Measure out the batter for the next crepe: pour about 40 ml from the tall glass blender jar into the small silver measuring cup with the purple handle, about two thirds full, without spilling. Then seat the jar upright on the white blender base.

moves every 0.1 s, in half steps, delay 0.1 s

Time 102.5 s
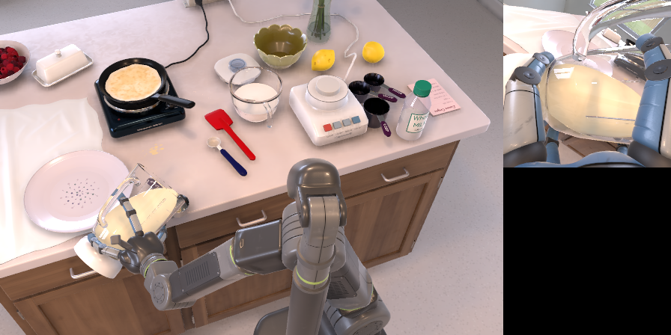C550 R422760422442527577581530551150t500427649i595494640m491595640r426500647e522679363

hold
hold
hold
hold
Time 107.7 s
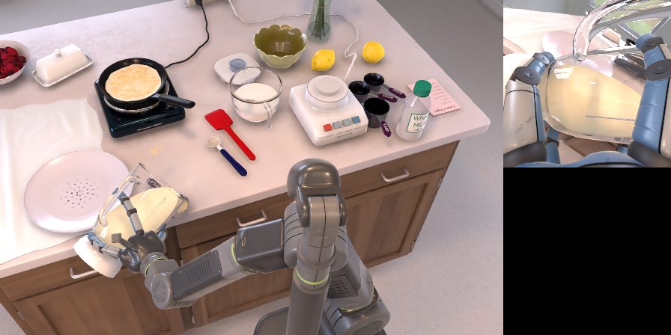C550 R422760422442527577581531550150t500427649i595494640m491595640r426500647e523679363

hold
hold
hold
hold
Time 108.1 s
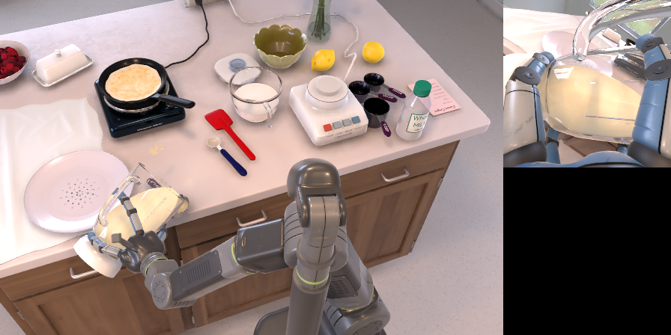C550 R422760422442527577581531550150t500427649i595494640m491595640r426500647e523679363

hold
hold
hold
R499498498504500498500
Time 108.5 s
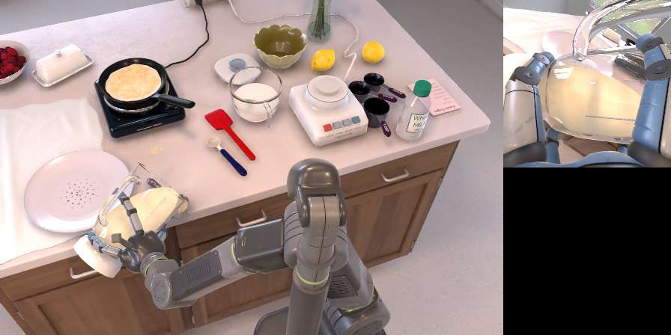C550 R422760422442527577581531550150t500427649i595494640m491595640r426500647e523679363

R499502498506500495500
R499510498509500491500
R501514497513500489500
R501516497513500489500
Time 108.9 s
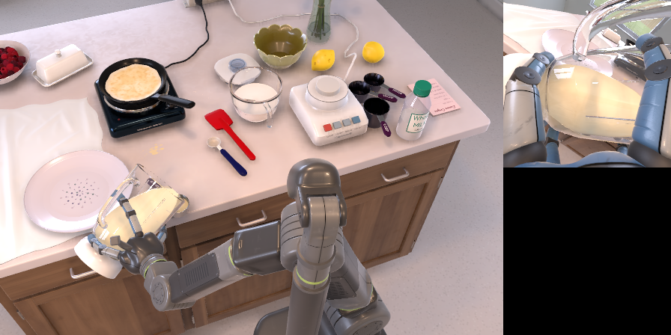C550 R422762422443527578582526551150t500427649i595494640m491595640r426500647e520680362

R501512497511500490500
hold
hold
hold
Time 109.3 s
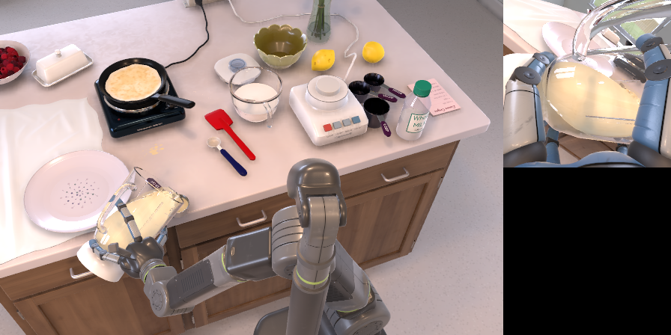C550 R422765421444526579583520552150t500427649i595494640m491595640r426500647e518681361

hold
hold
hold
hold
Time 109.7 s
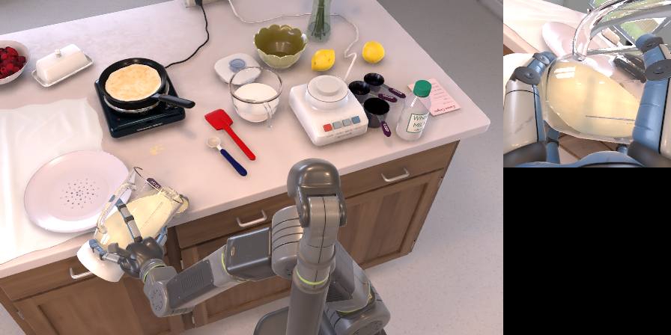C550 R422765421444526579583520552150t500427649i595494640m491595640r426500647e518681361

hold
hold
hold
R503490501
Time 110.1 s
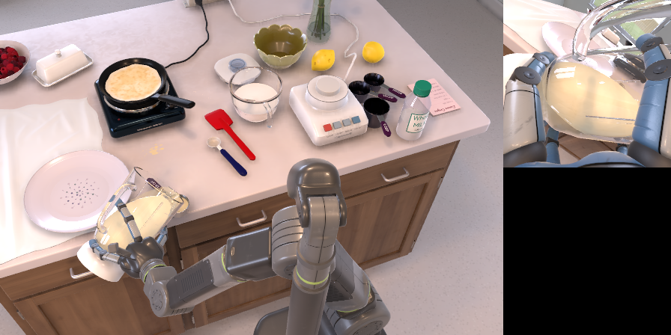C550 R422765421444526579583520552150t500427649i595494640m491595640r426500647e518681361

R505486502504500498500
R511478508506500495500
R516468515509502491500
R524454522514502487500
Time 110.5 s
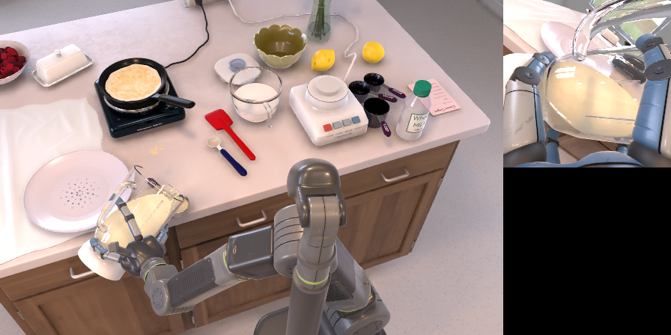C550 R423763423445526579583517553150t500427649i595493640m491595640r426500647e520680362

R532442529517502485500
R542428537522502481500
R548420544525502477500
R555412549527504474500
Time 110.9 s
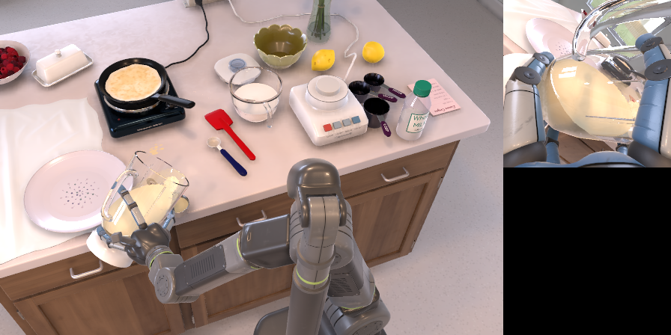C550 R429753428448523582585503553150t500427649i595493640m491595640r426500647e528677366

R559412554526506472500
R567418561525510473500
R574424567522512472500
R580436570518516473500
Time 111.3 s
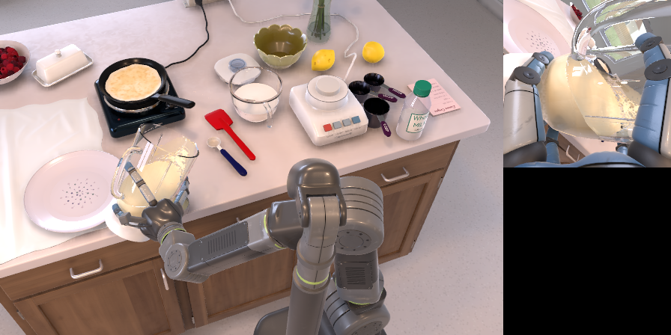C550 R439740438455519587586481548150t500426649i595492640m491594640r426499646e541674371

R586442574517520474500
R594452579514524478500
R600458583512528479500e546500522
R603464586510530480500m509474508e541502520
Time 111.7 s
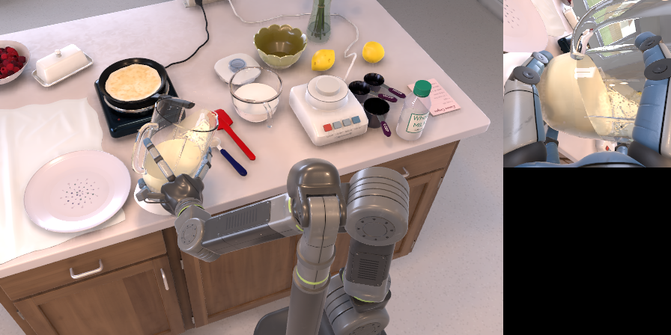C550 R455733451469518593587465536150t500425649i595491640m491593641r426498646e550674375

R602466588509530478500
R602466588509530478500
R604466588509530478500
R604466588510532480500
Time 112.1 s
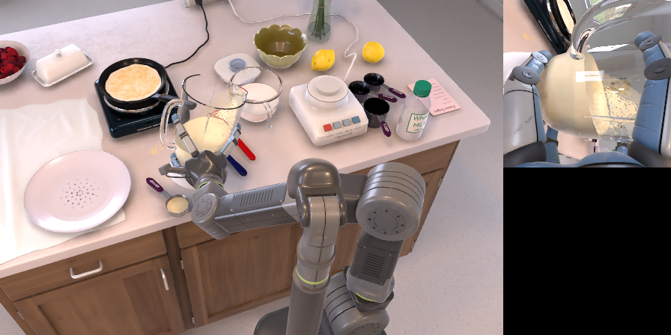C550 R472728466488516598586452519150t500424648i595491640m491592641r426497646e555674377

R604466588510532480500
R602466588510530480500
R605466589509530478500
R602468588509530478500
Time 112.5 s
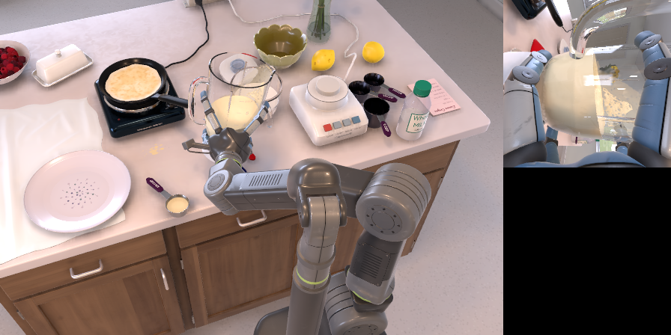C550 R490724481506512599581441502150t500423648i595490640m491591641r426496646e555674377

R603468590509530478500
R600470587508528480500
R599470586507526483500
R595474583506522486500
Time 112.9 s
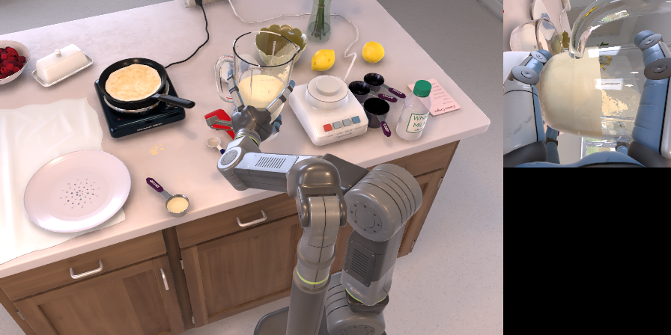C550 R507720496524506597572432486150t500423648i595490640m491591642r426496646e549674377

R592478580507518488500
R587484576505512493500
R583488571505508496500
R579490568e457506512
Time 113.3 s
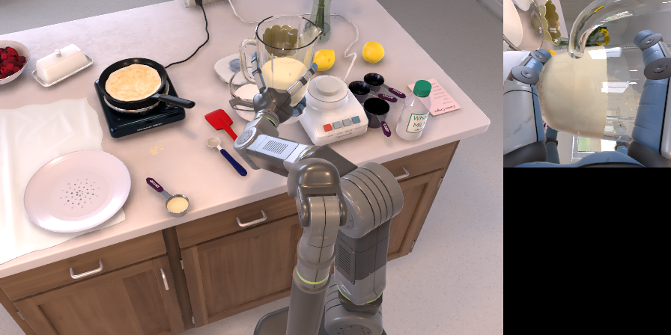C550 R522718509532502595566428479150t500423648i595489640m491591642r427496646e542674379

R577492567e453508514
R574494567e450510520
R574494567e453512527
R577494567e455516535
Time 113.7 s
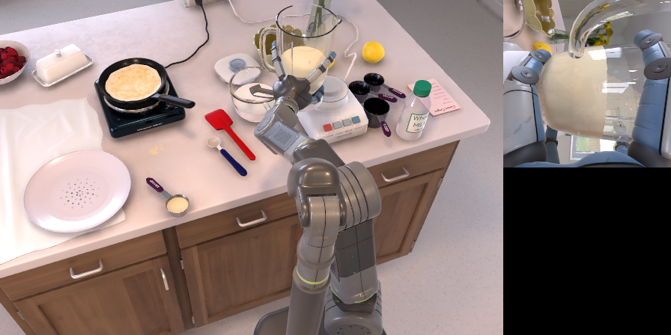C550 R535718520533501594566428478150t500422648i595489640m491590642r427495646e533676381

R576494566e455518541
R571494561501502502500e462520545
R565496557e470520548
R556496548
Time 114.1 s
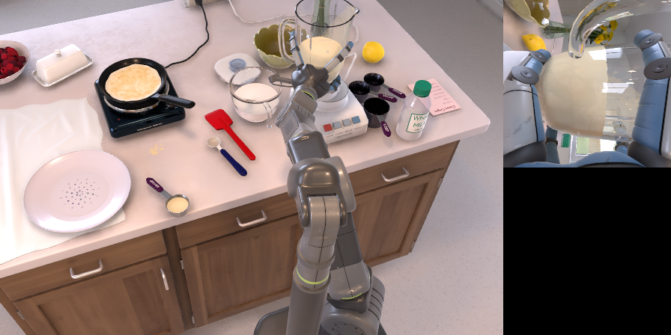C550 R547719531533501594565428478150t500422648i595489640m491590642r427495646e526679388

R548496539
R535494527
R525494519
R514492511
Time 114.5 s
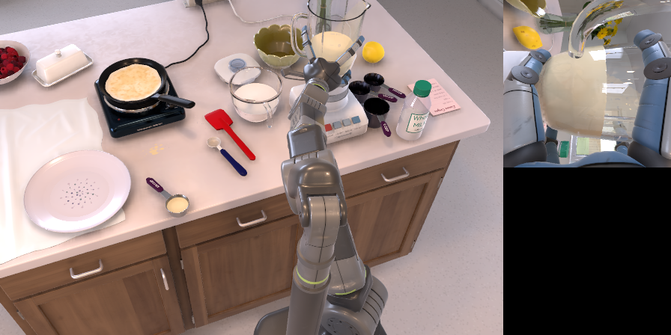C550 R553720536534502594566428478150t500422648i595489640m491590642r427495646e524682394

R507492505503500501500
hold
hold
R500490500
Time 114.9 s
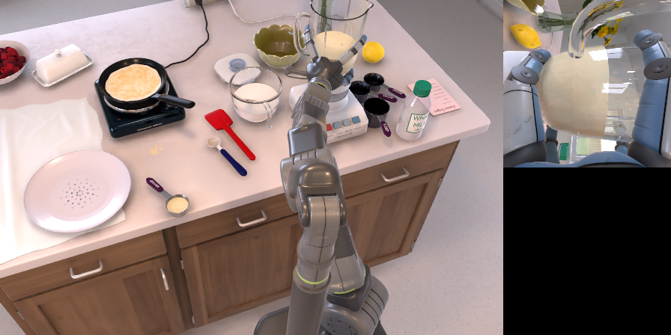C550 R554720537534501594566428478150t500422648i595489640m491590642r427495646e524682395

hold
hold
hold
hold
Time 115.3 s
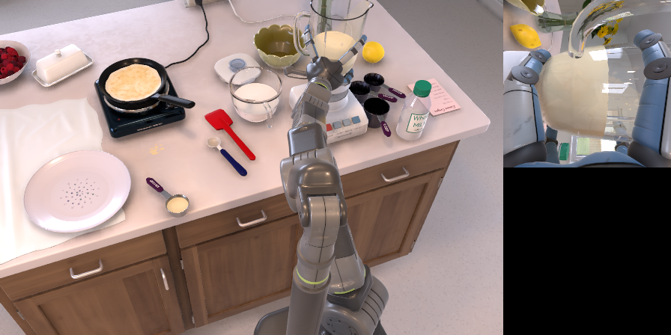C550 R554720537534501594566428478150t500422648i595489640m491590642r427495646e524682395

R500488500
R500486500
hold
hold
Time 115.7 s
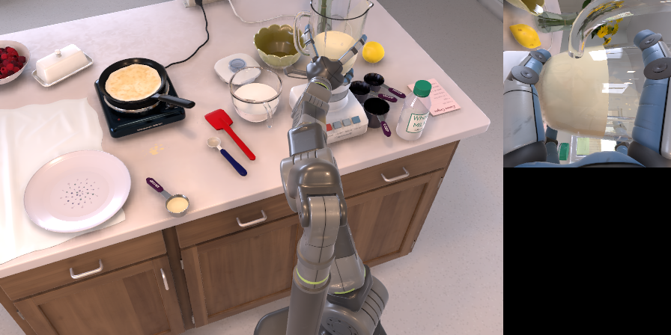C550 R554719537534501594566428478150t500422648i595489640m491590642r427495646e524682395

hold
R499492498
R497496499504500500500
R497502499
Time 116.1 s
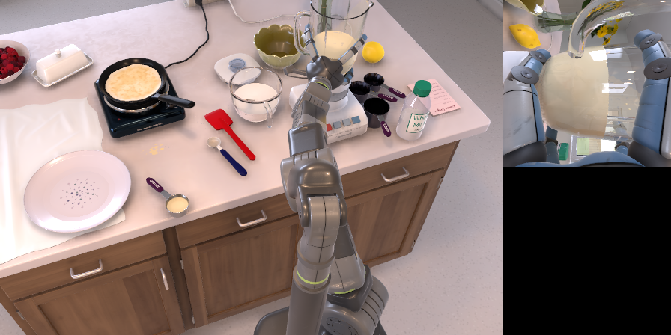C550 R554720537534501594566428477150t500422648i595489640m491590642r427495646e524682395

R496506500507500501500
R498510501
R500512500
R500514500
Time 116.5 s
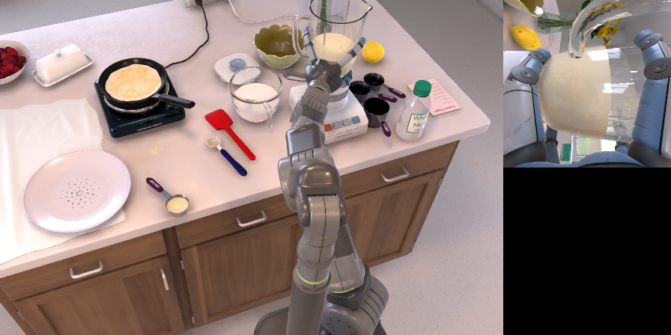C550 R554722537534499594566429476150t500422648i595489640m491590642r427495646e523683396

R502514499
R502512499
R502512499
R500508500
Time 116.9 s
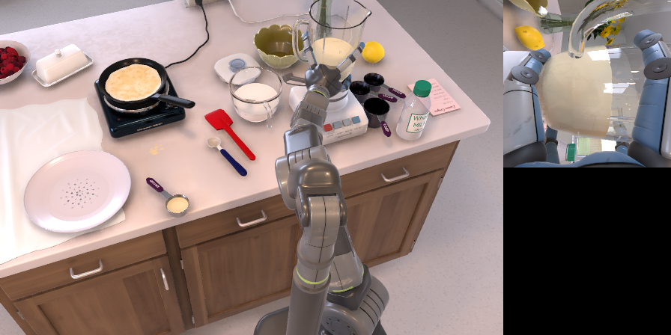C550 R554726537534499594566429476150t500422648i595489640m491590642r427495646e522684398

R500502500
R500496500
hold
hold
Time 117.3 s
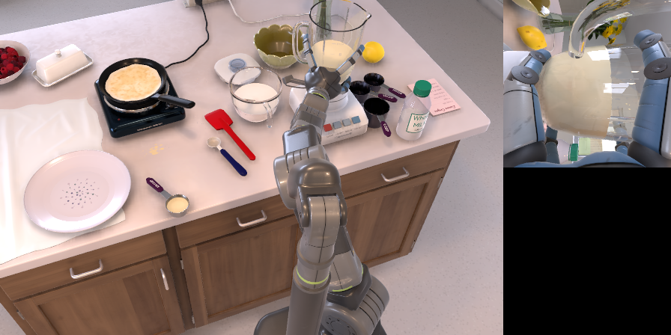C550 R554727537534499594566429476150t500422648i595489640m491590642r427495646e522684398

R500500500t500507502i488503506m503488505r522502502
Rt500499500i500500501m500499500r500500501
Ri501500499m500501500r499500500
Rt500499500i501501499m501502500r499501500
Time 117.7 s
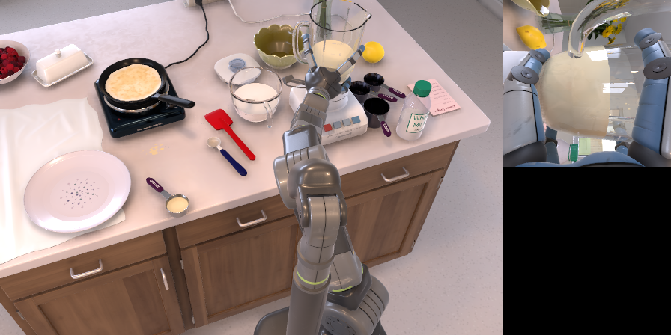C550 R554727537534499594566429475150t500420648i597487639m489591642r424495646e522684398

Rt500499501i502502498m502503500r500501500
Rt500498501i503502498m502503500r499501501
Rt500489495i511507493m504507497r488502499
Rt500483491i519508488m507510494r476504491
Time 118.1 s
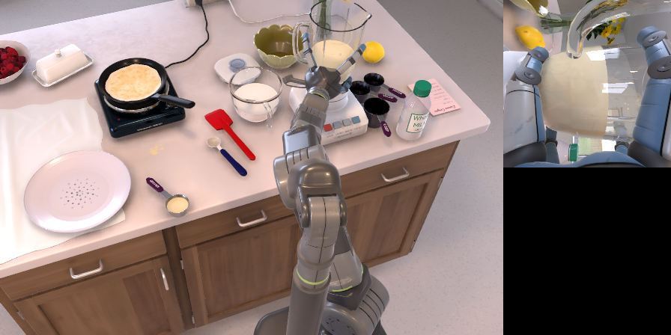C550 R554727537534498594566429475150t500416648i600490637m491595641r420496646e522684398

Rt500480487i516509490m508511491r475504487
Rt500479485i508506495m506513491r477503486
Rt500484487m503513491r482501488
Rm501509494
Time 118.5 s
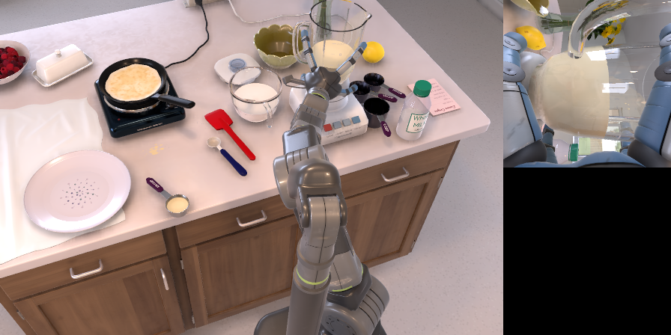C550 R554727537534498594566429475150t500391631i613499630m500609632r391500632e522684399

hold
Rm500503498
R499500498
R497500495
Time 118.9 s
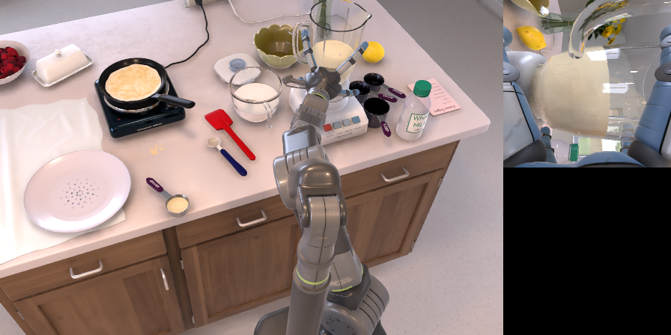C550 R554727537534498594566429475150t500387627i613500630m500614629r386500629e522684399

R495500485
R491500473
R487500460497500499500
R483498446496498500500
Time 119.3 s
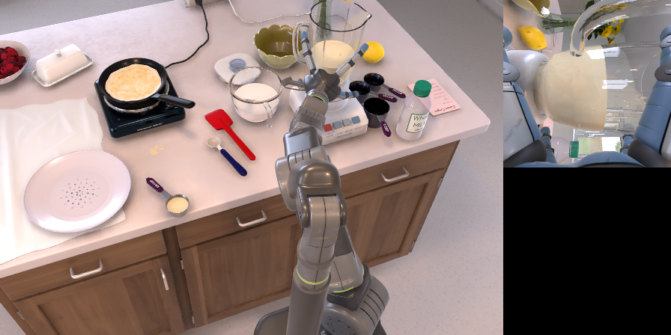C550 R552727534534499594566429475150t500387627i613500630m500615628r386500628e523682395

R484496434494494501500
R488494424488488503500
R493492421485484505500
R496492422480482505500
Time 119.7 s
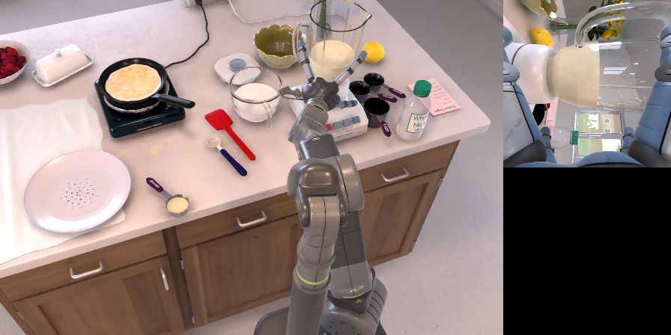C550 R550726522529504596568429483150t500387627i613500630m500615628r386500628e538676384

R498494428478480506500
R500492431478480506500e664504426
R501490437481480507500e637516430
R500490453487486504500e593516444
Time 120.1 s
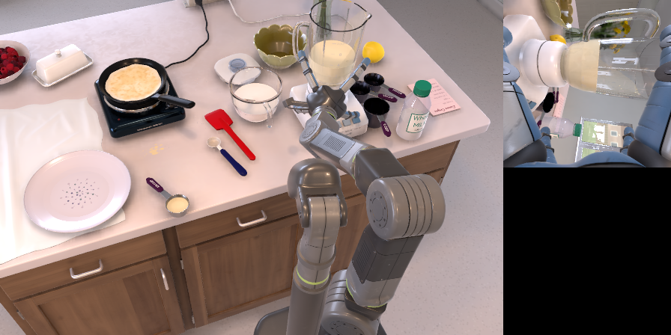C550 R550725510518517597571430499150t500387627i613500630m500615628r386500628e565675372

R499492470490490503500e557514462
R498496486e526508481
Re511504490
hold
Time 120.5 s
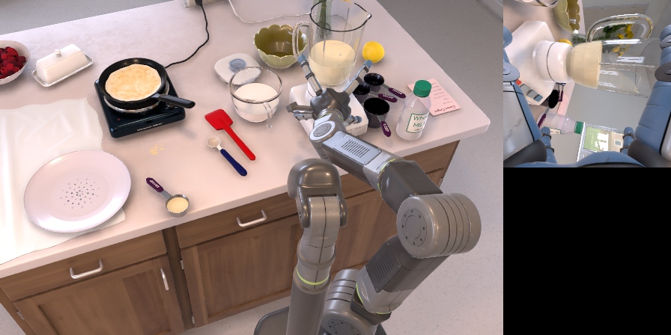C550 R549725506513521597572431505150t500387627i613500630m500615628r386500628e572677367

hold
R500500500
hold
R500502500
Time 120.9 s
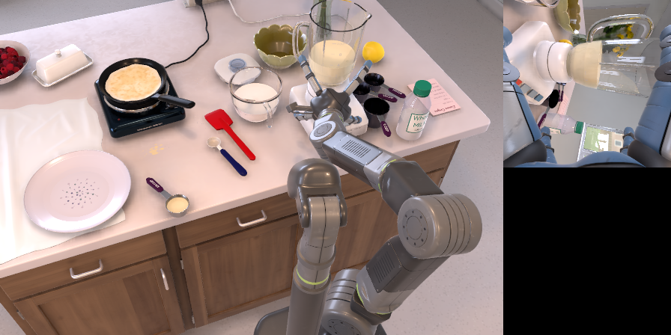C550 R549725506513521597572431505150t500387627i613500630m500615628r386500628e572677367

R500504500
hold
hold
R500502500
